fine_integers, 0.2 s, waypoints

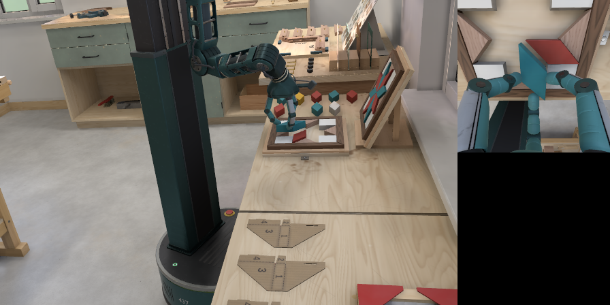R 315 30 69, 1 0 -100, -13 -99 -1, 36, tips 0 -29 152, 25 15 152, -18 11 149. Base. Camera 964 -1175 635, -53 73 -43, 83 55 -11
31505,2955,6912,-31293,2120,-114,3607,0,-2887,15234,2521,1456,15202,-1821,1051,14925,0,0,0

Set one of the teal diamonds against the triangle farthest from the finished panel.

31776,2833,6105,-31649,2129,348,2223,0,-2223,15038,1737,1022,14884,-1834,1063,14911,23,0,-2
